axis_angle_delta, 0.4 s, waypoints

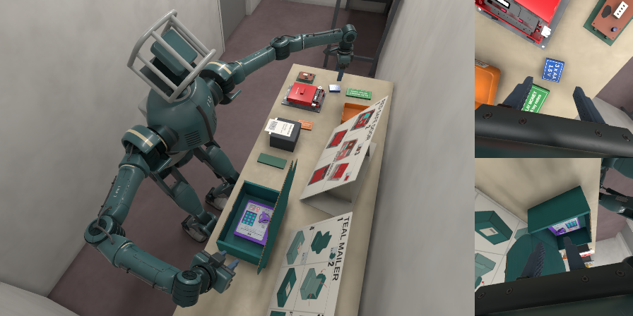R 497 -336 975, 0 66 -75, -100 0 0, 35. L 381 715 900, 1 0 -100, -50 87 -1, 72. Base. Camera 716 -503 1833, -39 45 -80, 81 58 -6

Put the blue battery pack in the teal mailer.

right position: 0.0 0.0 0.0; rotation: 0.68 0.33 -0.66 0.1
left position: 0.0 -0.4 -8.4; rotation: 0.10 0.22 -0.97 0.8
